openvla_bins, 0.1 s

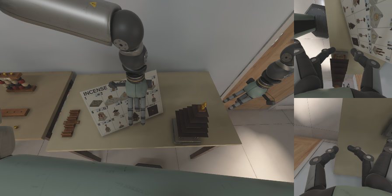R 532 20 676, 0 57 82, -96 23 -16, 23, tips 0 -21 145, 23 103 129, 0 19 147, -23 103 129. L -37 17 520, 0 57 82, 2 -82 57, 39, tips 0 30 145, 23 -102 129, 0 -27 146, -23 -98 133. Base. Camera 740, 0 -57 -82

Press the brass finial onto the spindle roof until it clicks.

done
